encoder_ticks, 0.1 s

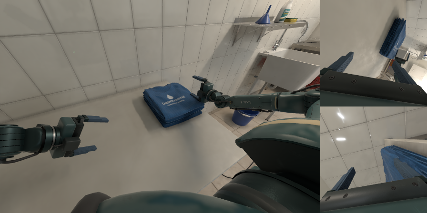R joints 70 83 -102 90 -79 -27 79, 562 -520 936, 100 1 -9, -9 0 -100, 109. L joints 127 32 -147 120 -127 -5 -41, 437 41 949, 26 -72 -64, 21 -61 77, 110. Torso joints 360. Base. Head -28 40. Camera 104 -39 1298, 68 -36 -64, -47 -88 0
2842,2998,891,3067,1152,1739,2942,109,3494,2416,376,3413,608,1994,1578,110,360,0,0,2048,1729,2503

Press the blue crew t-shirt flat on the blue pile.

2836,2992,888,3060,1148,1731,2947,110,3494,2414,375,3411,609,1993,1579,110,360,0,0,2048,1730,2503
